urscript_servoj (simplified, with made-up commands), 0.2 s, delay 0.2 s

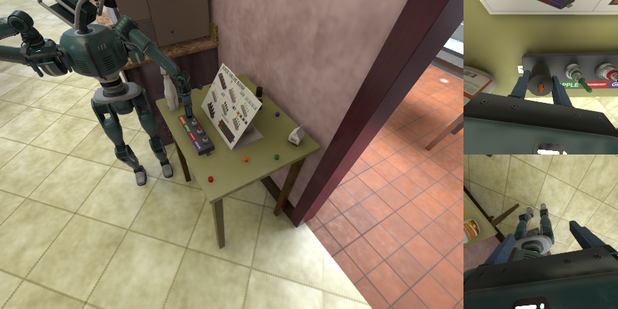R joints 133 43 -85 118 -45 103 -98, 279 -138 360, -1 0 -100, 0 -100 0, 110. L joints 129 -3 142 103 47 44 -156, 416 412 88, 0 0 -100, 100 -8 0, 42. Torso joints 494. Base. Camera 1412 316 907, -59 21 -78, 33 94 1
right: servoj([2.3179, 0.7428, -1.4910, 2.0557, -0.7818, 1.7948, -1.7101])
right: rq_move(0)
left: servoj([2.2449, -0.0534, 2.4745, 1.8045, 0.8202, 0.7618, -2.7302])
left: rq_move(158)
set_torso([0.494])
set_base([0.000, 0.000, 0.0000])

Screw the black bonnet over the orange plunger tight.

right: servoj([2.3177, 0.7448, -1.4909, 2.0566, -0.7819, 1.7953, -1.7108])
left: servoj([2.2303, -0.0767, 2.4530, 1.8096, 0.8613, 0.7809, -2.6038])
left: rq_move(123)
